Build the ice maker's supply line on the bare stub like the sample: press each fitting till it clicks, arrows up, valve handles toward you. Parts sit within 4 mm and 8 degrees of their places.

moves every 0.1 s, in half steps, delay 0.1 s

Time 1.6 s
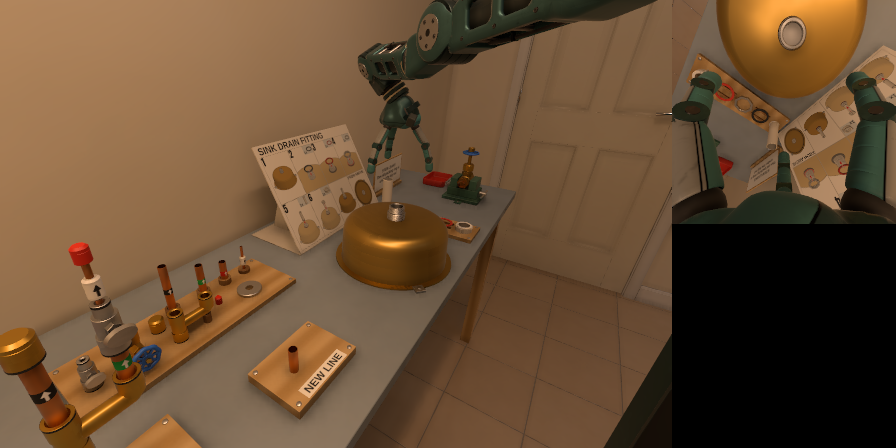C526 R538559462500600500408500540148t500416653i573542653m427542653e546489409

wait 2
R498502502500496502500
R494502503500490504500
R491504505501484506500
R487506506501478506500
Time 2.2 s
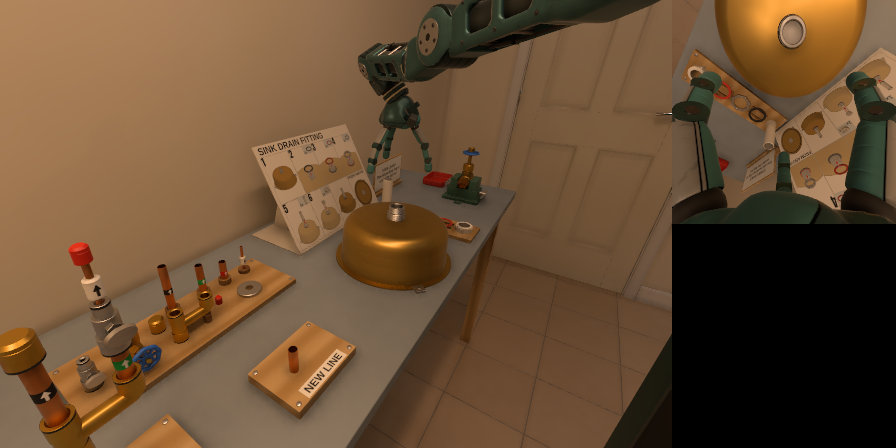C526 R537559463498600500407498535148t500416653i573542653m427542653e546491409

R485504506501470508500
R484504504501464508500
R488504501503462508500
R490502497503458508500
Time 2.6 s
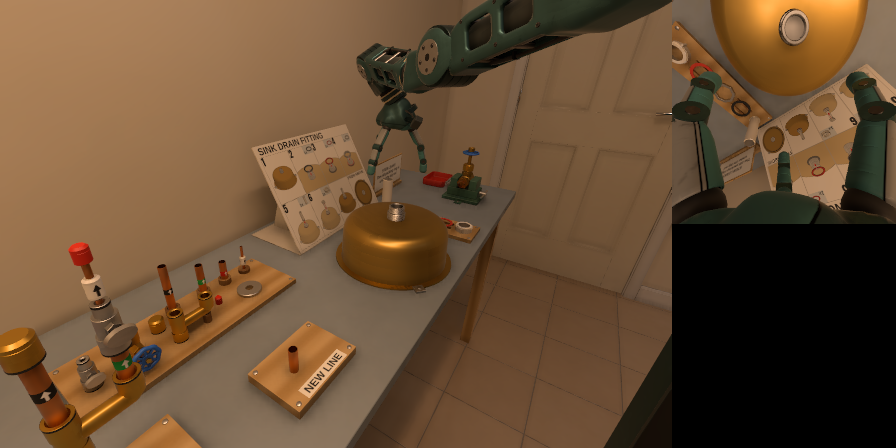C526 R534560464493600500401493514148t500416653i573542653m427542653e546498406

R495500491503454506500
R498498486502454502500
R504496481504454500500
R510494479504454498500
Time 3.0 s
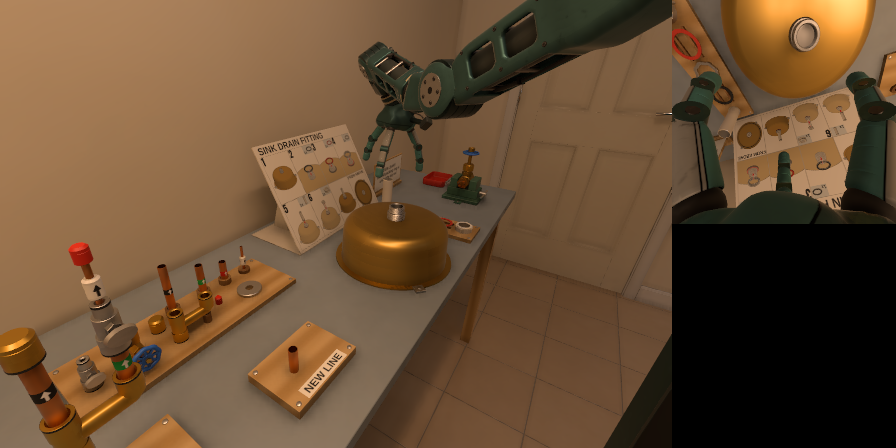C526 R533560462490600499402490482148t500416653i573542653m427542653e548510401

R515492476504456496500
R519492474503462492500
R519492474503466492500
R519492476503470492500
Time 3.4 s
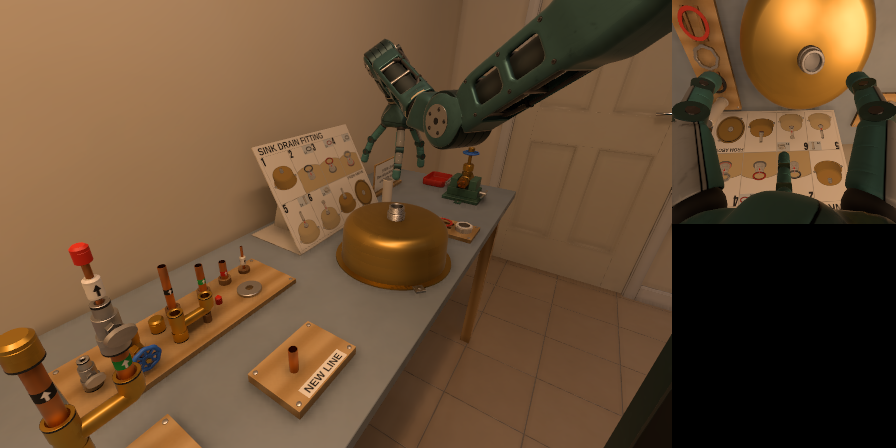C526 R536558457495600499411495454148t500416653i573542653m427542653e550521394

R518490480501476494500
R514492482501482494500
R511494489502488496500
hold
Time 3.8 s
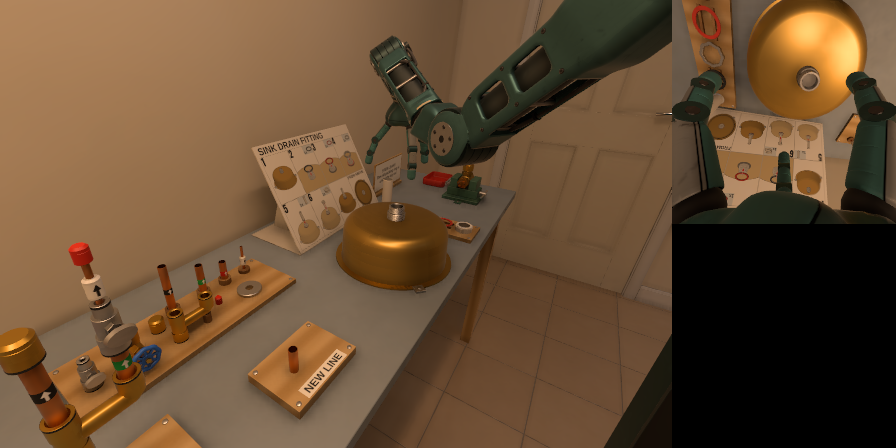C526 R540556453499600500420499440148t500416653i573542653m427542653e551527389

R502500500500498498500
R500500500
hold
hold
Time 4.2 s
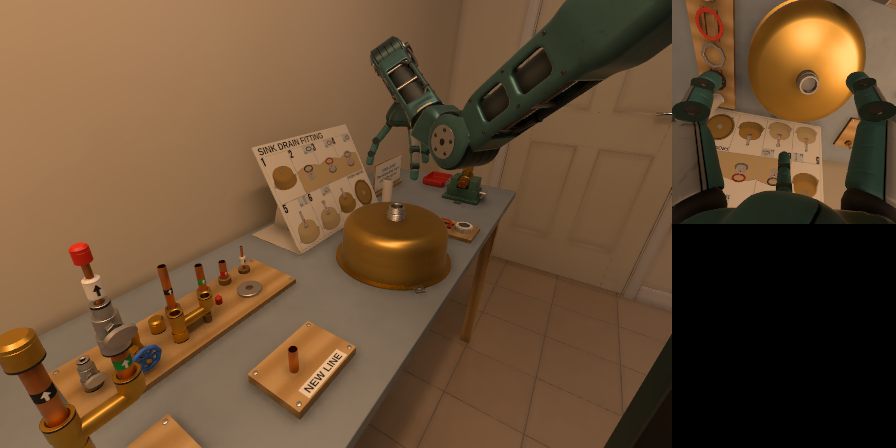C526 R540556452500600500421500439148t500416653i573542653m427542653e551528388

B500500498
B500500490
B500500477
B500500463
R502500502 B500500452
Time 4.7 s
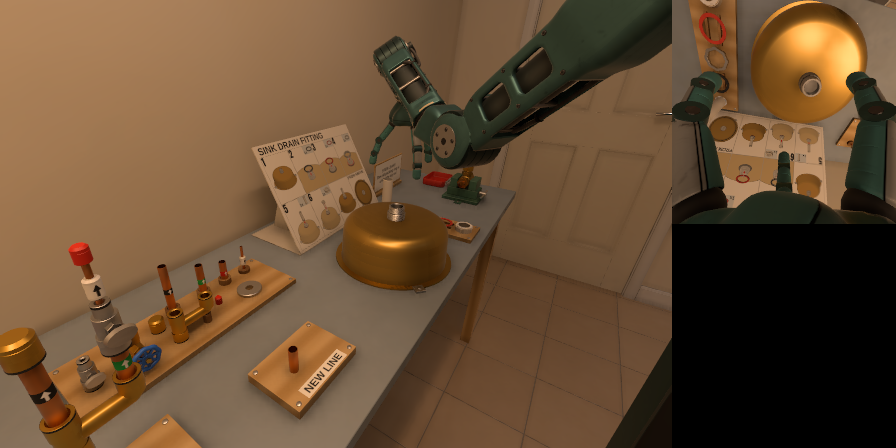C526 R544556454500600500419500441148t500416653i573542653m427542653e553528389

R504500502 B500500442
B500500433
R502500500 B500500425
B500500421
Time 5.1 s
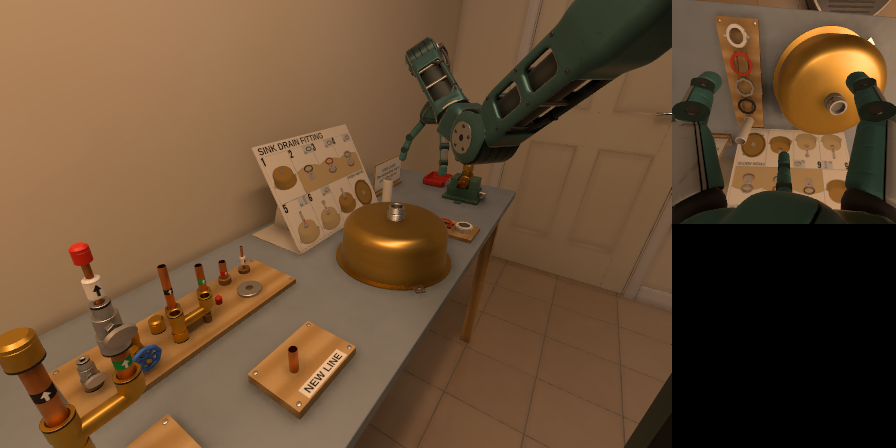C526 R565556461500600500411500455148t500416653i573542653m427542653e564528395

R502500500500502500500 B500500418
B500500419
B500500419
B500500424
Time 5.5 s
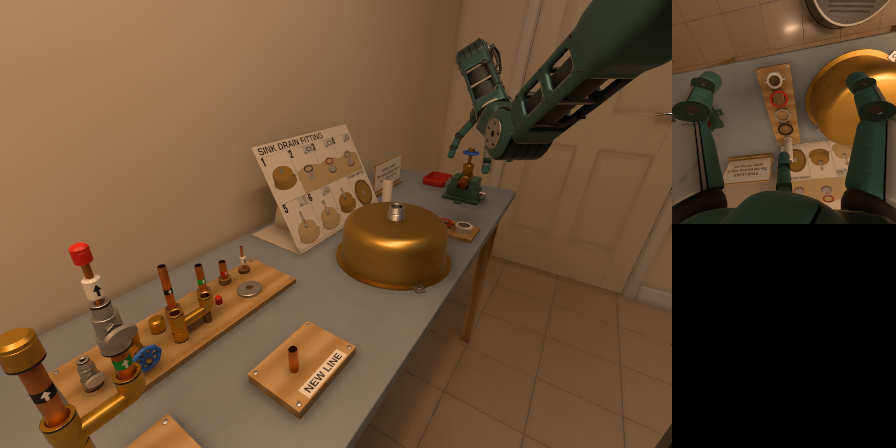C526 R597556464500600500403500477148t500416653i573542653m427542653e581528401

B500500430
R498500500 B500500438
B500500448
B500500459
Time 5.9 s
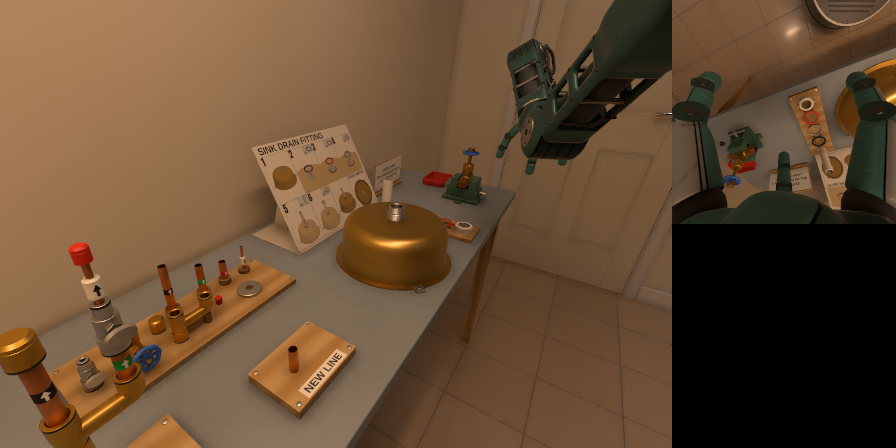C526 R626556461500600500400500497148t500416653i573542653m427542653e597528402

B500500471
R496500500 B500500484
R494500501500498500500 B502500499
B509500514
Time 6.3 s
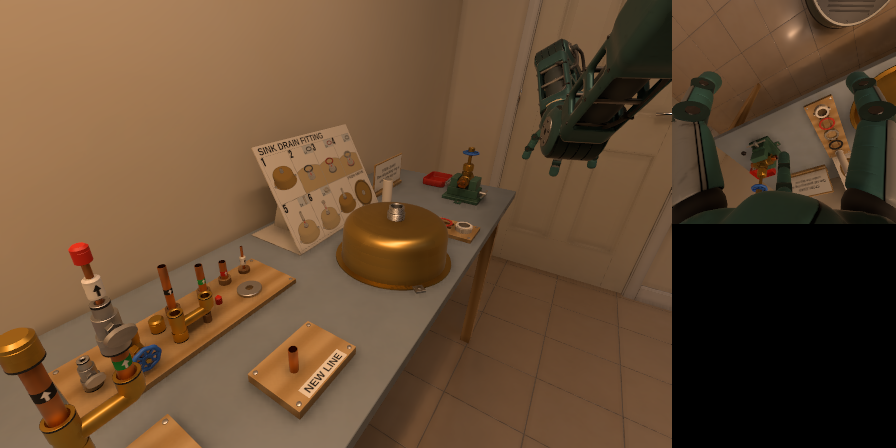C526 R638557458500600500400500506148t500416653i573542653m427542653e604528402

B519501530
B530501545
R493502509 B538502557
R493502507 B545503566
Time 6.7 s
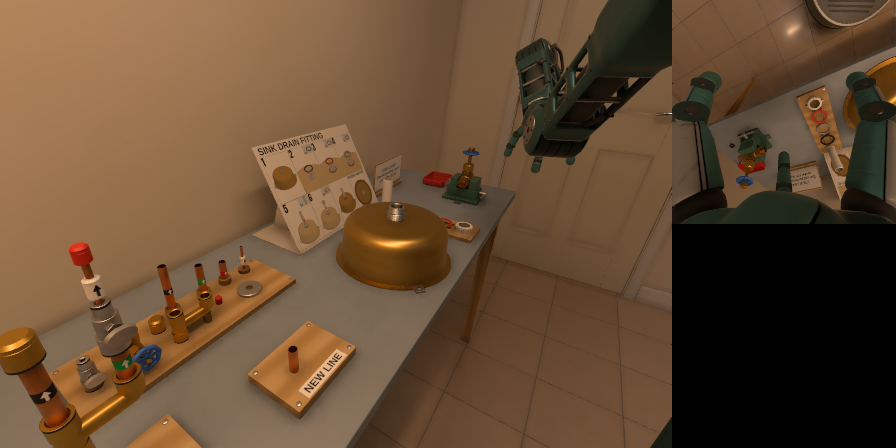C526 R625556466500600500400500498148t500416653i573542653m427542653e595528408

B549503574
R496500498 B551503575
B550504575
B548503573
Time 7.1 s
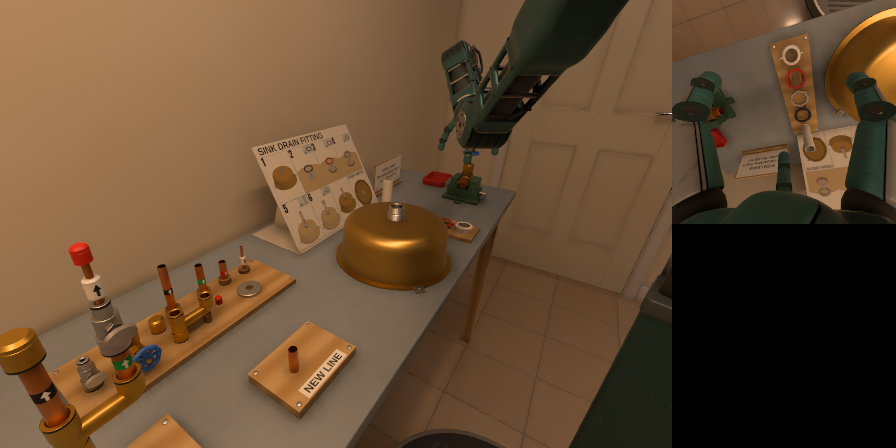C526 R585557486500600500402500478148t500416653i573542653m427542653e568528423

B544503564
B537502554
R504498498 B529502543
B519501528
